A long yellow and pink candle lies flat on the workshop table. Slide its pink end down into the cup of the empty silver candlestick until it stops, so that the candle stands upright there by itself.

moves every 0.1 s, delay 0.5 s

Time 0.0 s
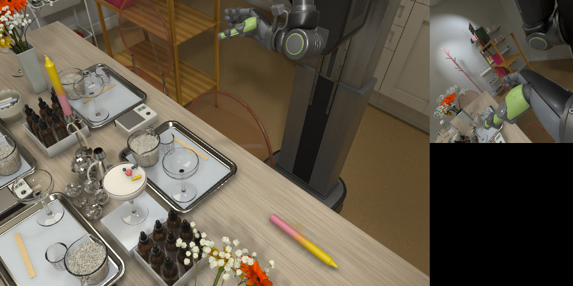C546 R509616460404523515516500599083t516498613i525600610m507602614r489602610l471598591e547554478

hold
R498499497501498500500t500506500i500495502m500494500r500494501l501496502
R495498493503496500500t500512500i500490503m500488500r500489501l501492504e493502498
R491497487506493499500i500490503m500488500r500489501e485503496
R486496481509489499500t500511500i500490502m500488500r500488500l500493503e486504494
R484496476511486499500t500510500i500489502m500488500r500488500l500492503
R485496473511485499500t500511500i500490501m500488500r500488500l500492503
R487497471511485499500t500509500i500491501m500488500r500489500l501494502e493506493
R488499471512485499500t500509500i500490501m500495500r500495500l501492502e487508492
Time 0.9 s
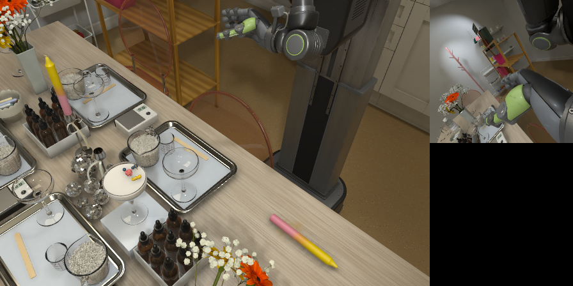C546 R507615457403523511510495599069t516507614i525592612m506592614r489592611l472591594e544554477

R489501470512485499500t500508500m500495500r500496500l500496501e489508492
R490502468511485499500t501507499i500499500r500498500l500494501e492508492
R493503467511485499500t500501500i500501500l500498500e490509492
R495504466512485499500t500503499i500501500l500498500e488510492
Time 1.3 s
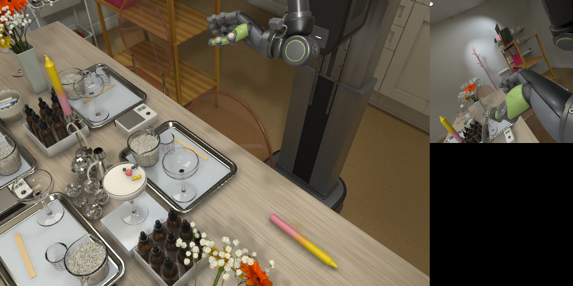C546 R500614445403525494489479597045t516518614i525581614m506579614r489578611l472583597e541557475

R496506466511485499500t501513497i499494500m500496499e489511492
R498508466511484499500t500501500i500501500m500499500e491511492
R500509466511484499500t500499500e493510492
R502510466512485499500t499494501i501500500m500502500e494510492
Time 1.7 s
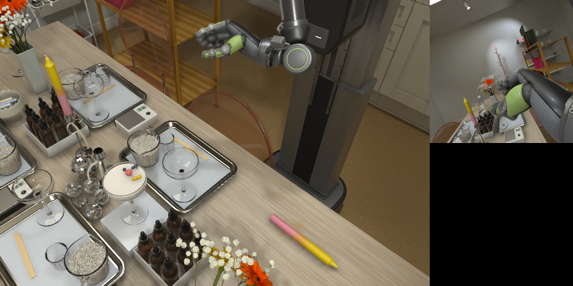C546 R496615432407529479469464588033t517526613i525576614m506574614r489575611l472575599e536560471

R505512467512485499500i500499500e498510492
R507514466511484499500m500501500e495512492
R508515467511485499500e494512492
R509517467511485499500i500501500
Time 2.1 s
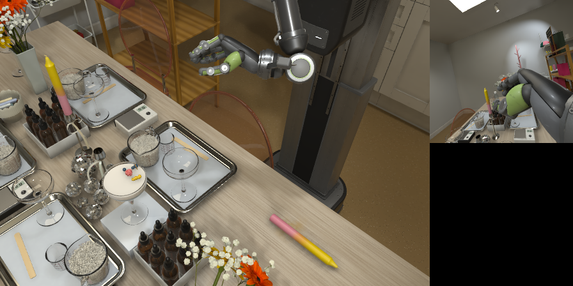C546 R494618416413535464450451572027t517530613i525574614m506572614r489574611l473573599e532565468

R511518468511484499500e498512492
R513519469512484499500e494514493
R515520471512485498500e492514494
R517521472511485498500e490517494
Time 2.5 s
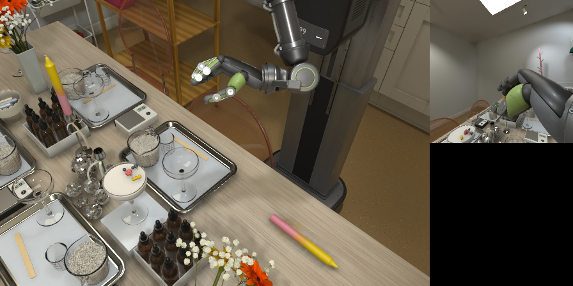C546 R497624402423543453437441550030t516527613i525573614m506574614r489574611l473573599e530570464

R518522474511485499500e488519494
R519524475511485499500e488520495
R521525476512485498500e488522495
R522526478512485498500e488523496
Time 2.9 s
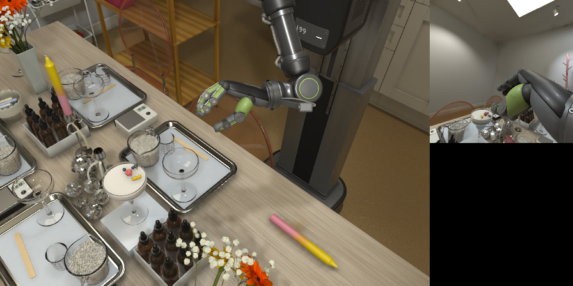C546 R502633388435553446427436525030t516527613i525573614m506574614r489574611l472573599e528576461

R524527480511484499500e491523496
R525527482511484499500e494522496
R526527484511485498500e495521497
R526528486511485498500e499516497
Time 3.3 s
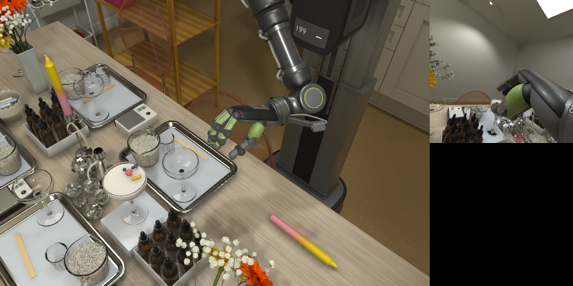C546 R510643377448564444424436498030t516527613i525572614m506574614r489574611l472573599e523585458

R527529489511485498500e499516498
R529529491512485499500e498518499
R529529493512485499500e499521498
R529530495511485498500e499520499
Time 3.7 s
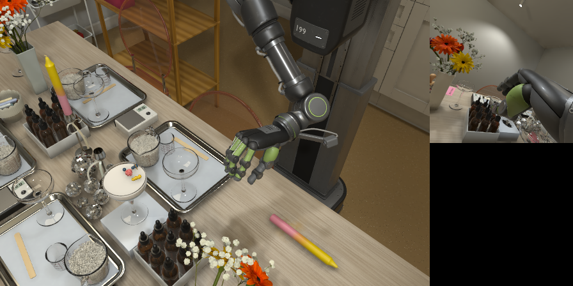C546 R520655369461574445426440471030t516527613i525572614m506574614r489574611l472573599e521594456

R529529498511485498500e500517499
R529529500511485499500e501517500
R529528503511485499500e501517500
R528527505511486498500e502514500
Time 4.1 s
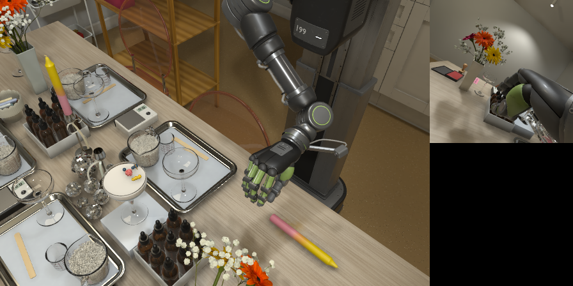C546 R532668365473584452434448446030t516527613i525572614m506574614r489574611l472573599e521602455

R522522505509489499500e501515501
R517516505506491499500e500512501
R508508503503495499500e499507501
hold
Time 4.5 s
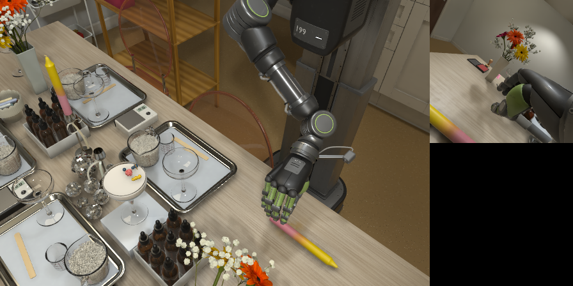C546 R545681365485591462448460425030t516527613i525572614m506574614r489574611l472573599e521610455

R501500501
R501499500500500500500
hold
hold
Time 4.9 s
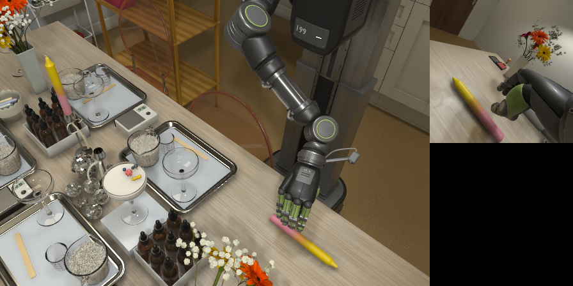C546 R552688367490595470457469415030t516527613i525572614m506574614r489574611l472573599e522615455

R500501501502500499500
R500504500504500498500
R500508499507500497500
R500513499512500495500
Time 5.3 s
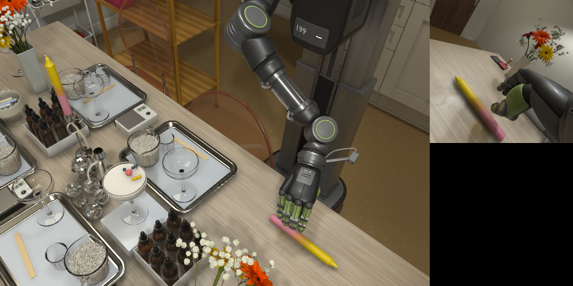C546 R552688367491595470458469415030t516527613i525572614m506574614r489574611l472573599e522615455

R500516499514500493500
R500518498514500492500
R500518498511500494500
R500517499507500497500
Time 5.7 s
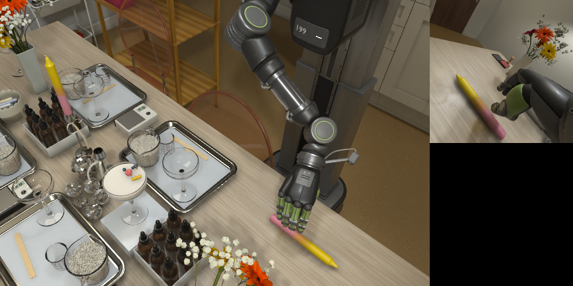C546 R552690366493597476457475413030t516527613i525572614m506574614r489574611l472573599e522615455

R501515501
R500513501e504512502
R500507500e502510502
R500503501
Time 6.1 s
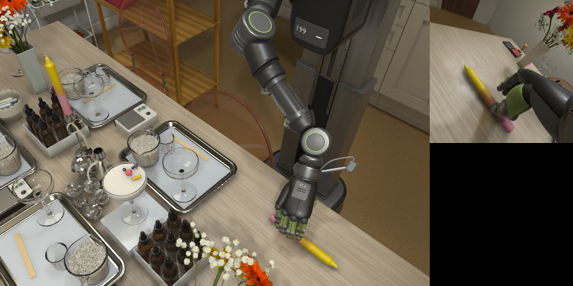C546 R552698366503600495455497411030t516527613i525572614m506574614r489574611l472573599e526619454

hold
hold
hold
hold
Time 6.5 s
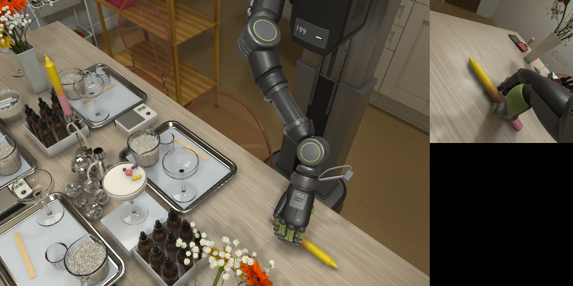C546 R552704366504600498456500410030t516527613i525572614m506574614r489574611l472573599e529624454

hold
R501498500
hold
hold
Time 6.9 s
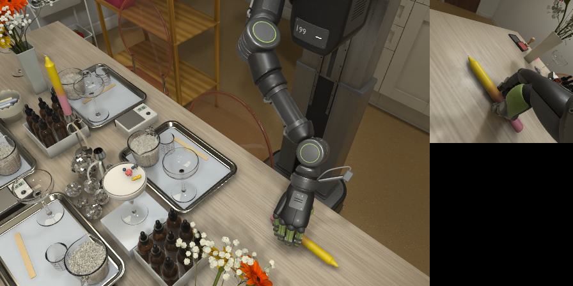C546 R552704366504600498455500410030t516527613i525572614m506574614r489574611l472573599e529624454

hold
hold
hold
hold
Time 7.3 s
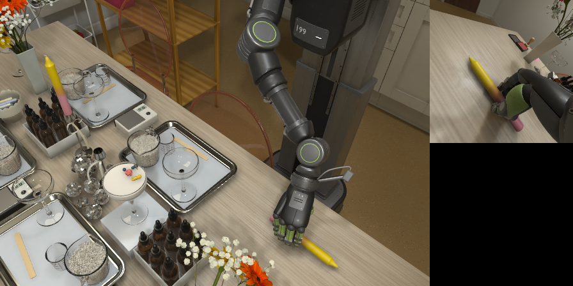C546 R552704366504600498455500410030t516527613i525572614m506574614r489574611l472573599e529624454

hold
Rt501507501i500491499m500494501r500494500
Rt501505502i501489499m501495501r500495501
Rt503515498i500489498m501495500r500495501
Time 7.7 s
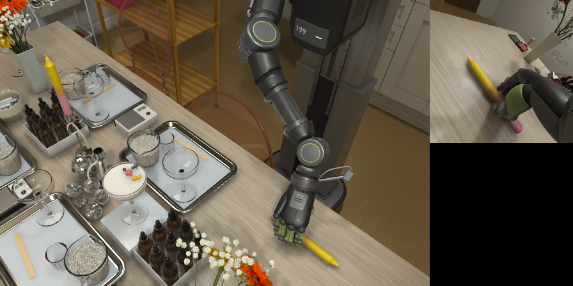C546 R552704366504600498455500410030t516527613i525572614m506574614r489574611l472573599e529624454

Rt505523493i500489497m500495500r500495500
R500500501t505526491i499489497m500495500r500495500
Rt504522492m500495500r500494500
Ri499489497m500495500r500494500
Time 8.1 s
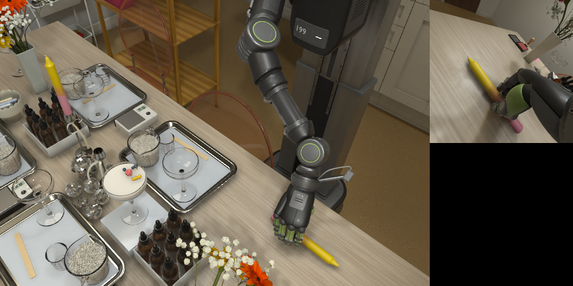C546 R552704366504600498455500410023t516529614i525567613m507570615r489571612l472573599e529624454

Rr500494499
Ri498489497m499495500r500492498
hold
hold
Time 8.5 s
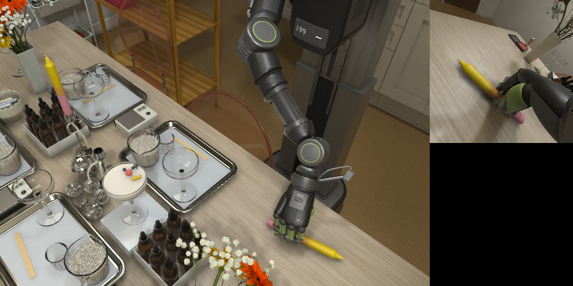C546 R552704366504600498455500410015t518535613i527567613m507567616r489565612l472574599e529624454

hold
hold
hold
hold
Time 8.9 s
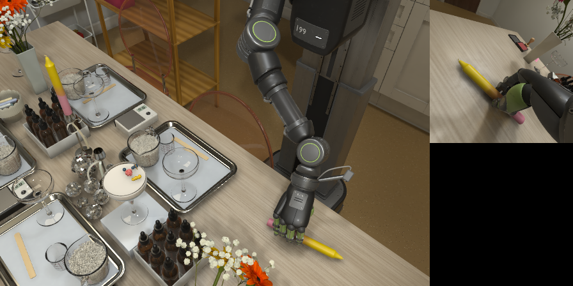C546 R552704366504600498456500410015t518535614i527567613m507566617r489563612l472574599e529624454

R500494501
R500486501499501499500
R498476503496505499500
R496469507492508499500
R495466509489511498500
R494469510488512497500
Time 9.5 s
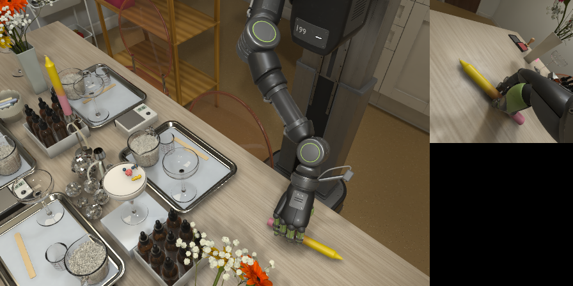C546 R552704366504600498456500410015t518535614i527567613m507566617r489563612l472574599e528624454

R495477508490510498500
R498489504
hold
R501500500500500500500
